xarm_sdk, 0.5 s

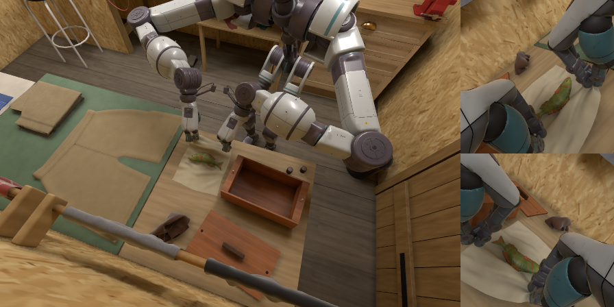R 623 -75 872, 0 0 -100, 86 51 0, 0, tips 20 49 154, 31 62 155, 6 62 154. L 567 65 870, -1 0 -100, -100 -9 1, 0, tips 19 -48 153, 31 -64 155, 6 -66 154. Camera 974 356 1690, -40 -27 -88, -59 81 2
right.set_servo_cartesian([622.8, -74.6, 871.6, 179.7, 0.1, 120.9])
right.set_gripper_position(0)
right.move_thumb(20.4, 48.9, 153.7)
right.move_index(30.7, 62.3, 154.8)
right.move_middle(5.9, 61.8, 153.9)
left.set_servo_cartesian([567.4, 65.2, 870.2, 179.4, 0.1, -84.7])
left.set_gripper_position(0)
left.move_thumb(19.3, -48.2, 152.9)
left.move_index(30.8, -63.9, 155.3)
left.move_middle(5.8, -65.8, 154.3)

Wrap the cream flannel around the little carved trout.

right.set_servo_cartesian([622.9, -74.7, 871.4, 179.7, 0.0, 120.9])
right.move_thumb(24.5, 80.3, 140.0)
right.move_index(28.8, 41.4, 145.1)
right.move_middle(6.7, 53.5, 149.2)
left.set_servo_cartesian([559.3, 54.9, 858.2, 179.4, 0.1, -84.7])
left.set_gripper_position(297)
left.move_thumb(20.3, -27.1, 153.0)
left.move_index(30.2, -89.0, 155.5)
left.move_middle(5.7, -88.0, 154.8)
